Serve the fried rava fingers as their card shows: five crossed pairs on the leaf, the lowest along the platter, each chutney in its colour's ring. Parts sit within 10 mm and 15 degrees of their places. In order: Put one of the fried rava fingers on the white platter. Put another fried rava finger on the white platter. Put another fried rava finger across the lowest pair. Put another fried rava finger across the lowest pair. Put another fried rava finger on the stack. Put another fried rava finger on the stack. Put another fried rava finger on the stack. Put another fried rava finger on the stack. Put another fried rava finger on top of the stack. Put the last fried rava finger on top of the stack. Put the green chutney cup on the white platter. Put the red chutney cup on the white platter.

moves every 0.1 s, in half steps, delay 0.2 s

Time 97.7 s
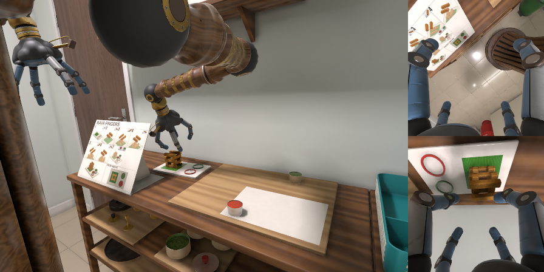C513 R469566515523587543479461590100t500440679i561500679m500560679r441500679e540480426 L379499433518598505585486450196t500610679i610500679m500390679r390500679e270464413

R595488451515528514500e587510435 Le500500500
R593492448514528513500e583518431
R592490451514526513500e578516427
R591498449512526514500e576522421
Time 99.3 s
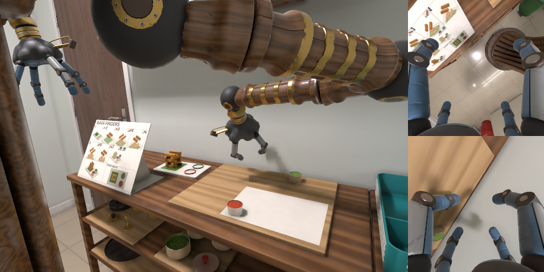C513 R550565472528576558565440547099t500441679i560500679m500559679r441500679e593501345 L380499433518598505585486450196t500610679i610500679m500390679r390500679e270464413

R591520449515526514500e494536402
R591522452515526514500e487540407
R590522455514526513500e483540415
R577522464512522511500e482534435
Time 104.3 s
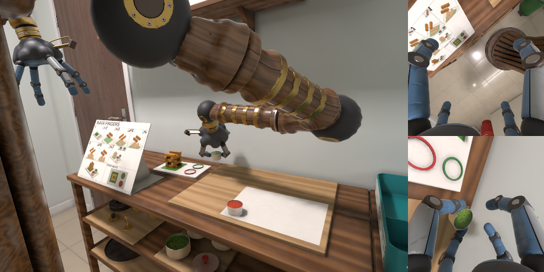C513 R507573502508571570576450542063t500457679i541500677m500539677r456502679e573522380 L380499433518598505585487450196t500610679i610500679m500390679r390500679e270464413

R440518529502490499500t500501499i503500501m500503501r502497499e465508544
R459514518501492502500t500501500m500503501
R477510509i502500501r502498500
R494504502t500503499i499500500m500499500r504498499
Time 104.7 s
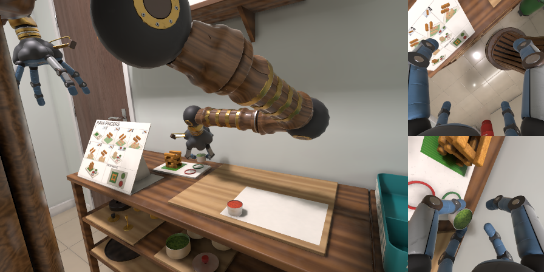C513 R491578511502571570572450548065t500456679i543500678m500541678r455501679e565524390 L379499433518598505585487450196t500610679i610500679m500390679r390500679e270464413

R499500498
Ri499500500m500499500r504498499
Rt500502500i501500500m500501500r503498499
Rt500501500m500502500
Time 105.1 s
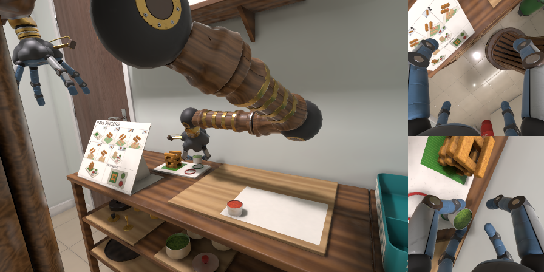C513 R489579512501571571572450549065t500456679i543500678m500541678r454501679e564525391 L380499433518598505585486450196t500610679i610500679m500390679r390500679e270464413

Ri502500500r502498499
R502498496
R505498497m500501500
R503498498t500502499r503499499
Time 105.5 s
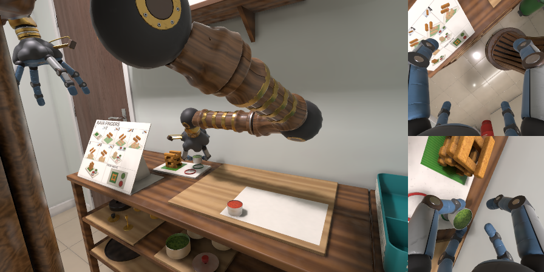C513 R489579512501571571572450549067t500456679i544500678m500542678r454501679e564525391 L379499433518598505585486450196t500610679i610500679m500390679r390500679e270464413

Rt500503499i498500500m500498500r505499499
Rt500504499i497500500m500497500r506499499
Rt500505499i495500499m500495499r508498498
R501506497i497500499m500497499r506498499
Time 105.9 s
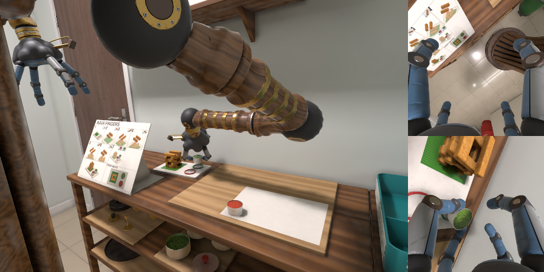C513 R489579512501571571572450549067t500456679i544500678m500542678r455501679e564525390 L379499433518598505585486450196t500610679i610500679m500390679r390500679e270464413

R499522496t500503499i500500499m500500499r504497499
R499528496t500502499i502500500m500502500r503497499e493512500
R501522497t500501499i503500501m500503501r502497499
R501514497t500501500i501500501m500501501r501498500
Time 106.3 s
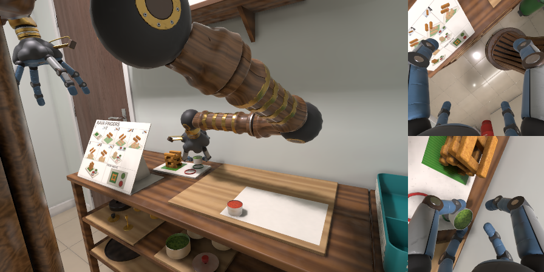C513 R489582511501571571572450549063t500457679i541500677m500539677r455502679e564527390 L379499433518598505585486450196t500610679i610500679m500390679r390500679e270464413

R501508497t500501500i498500500m500498500r501500500
Rt500499500i499500499m500499499r500501500
Ri500500499m500500499r499500500
Rt500498500i502500500m500502500r498500500
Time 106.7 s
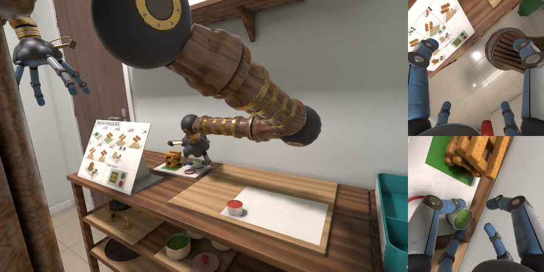C513 R489585511501571571572450549064t500456679i542500678m500540678r454502679e563528390 L379499433518598505585486450196t500610679i610500679m500390679r390500679e270464413

Rt500497500i504500500m500504500r497500500
Rt500491500i510500501m500510501r492499500
Rt500489500i512500501m500514501r490498500
Ri510500501m500512501r493498500
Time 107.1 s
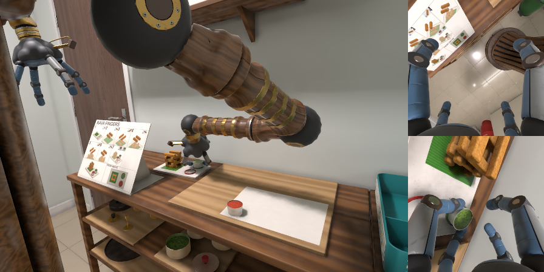C513 R489585511501571571572450549069t500453679i544500677m500542677r452502679e563528390 L379499433518598505585486450196t500610679i610500679m500390679r390500679e270464413

Ri506500501m500508501
R502490499t500498500i504500501m500505501r498499500
R502474499t500497500i505500501m500505501r497499500
R503462493i504500500e509478506
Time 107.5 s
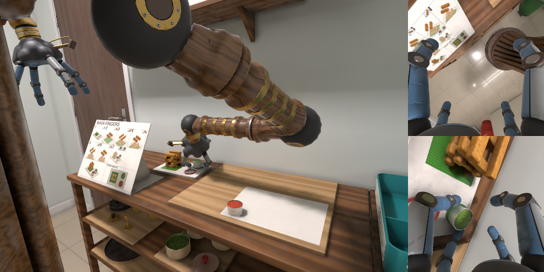C513 R489585511501571571572450549092t500443679i555500679m500555679r444500679e563528390 L379499433518598505585486450196t500610679i610500679m500390679r390500679e270464413

R506460484499498498500m500502500
R511466470497494499500
R516474453496490498500
R522476434493486497500e547468458
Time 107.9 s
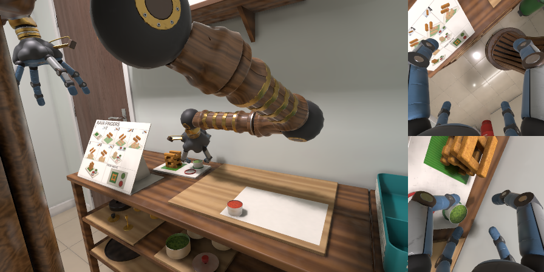C513 R489578509501571570571450550098t500441679i559500679m500559679r442500679e567523389 L379499433518598505585486450196t500610679i610500679m500390679r390500679e270464413

R528476413492482498500e558458443
R532478402492480498500e561456429
R532482398491478497500e557450427
R531484401491478497500e554444427
